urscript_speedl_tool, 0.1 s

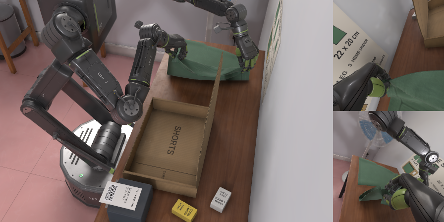R 36 894 1137, 11 99 11, 75 -16 64, 0, tips 18 43 122, 26 58 126, 4 58 125, -12 52 122, -28 53 109. L 312 936 1110, -1 100 2, -51 -3 86, 0, tips 12 -52 119, 19 -61 127, 2 -58 125, -12 -51 121, -27 -53 109. Base. Camera 1041, 0 73 68, 100 0 0

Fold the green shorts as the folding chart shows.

speedl(in_tool([0.063, 0.105, -0.011, -0.18, 0.01, -0.17]), a=5) # right
rq_move(255) # right
set_thumb([0.000, 0.000, 0.000]) # right
set_index([0.000, 0.000, 0.000]) # right
set_middle([0.000, 0.000, 0.000]) # right
set_ring([0.000, 0.000, 0.000]) # right
set_little([0.000, 0.000, 0.000]) # right
speedl(in_tool([-0.061, 0.034, -0.019, -0.04, -0.02, 0.03]), a=5) # left
rq_move(255) # left
set_thumb([0.000, 0.000, 0.000]) # left
set_index([0.000, 0.000, 0.000]) # left
set_middle([0.000, 0.000, 0.000]) # left
set_ring([0.000, 0.000, 0.000]) # left
set_little([0.000, 0.000, 0.000]) # left
set_base([0.000, 0.000, 0.00])
